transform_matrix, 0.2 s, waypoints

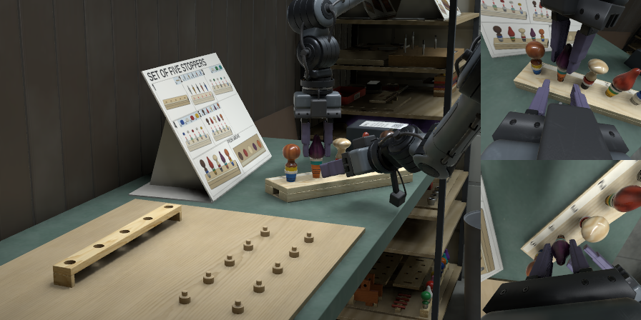R 496 -59 91, -1 0 -100, -99 -16 1, 34. L 453 -21 63, 70 -62 -36, -66 -75 0, 43. Base. Camera 370 1478 439, 18 -96 -23, -98 -18 -1
right matrix: 0.164 -0.986 -0.006 0.496 -0.986 -0.164 0.000 -0.059 -0.001 0.006 -1.000 0.091; gripper: 0.034
left matrix: 0.269 -0.659 0.702 0.453 -0.235 -0.752 -0.616 -0.021 0.934 0.001 -0.357 0.063; gripper: 0.043
base: 0.000 0.000 0.000

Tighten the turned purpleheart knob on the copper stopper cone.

right matrix: 0.164 -0.986 -0.007 0.496 -0.986 -0.164 0.000 -0.059 -0.001 0.007 -1.000 0.101; gripper: 0.024
left matrix: 0.267 -0.664 0.698 0.465 -0.236 -0.748 -0.620 -0.031 0.934 0.001 -0.357 0.063
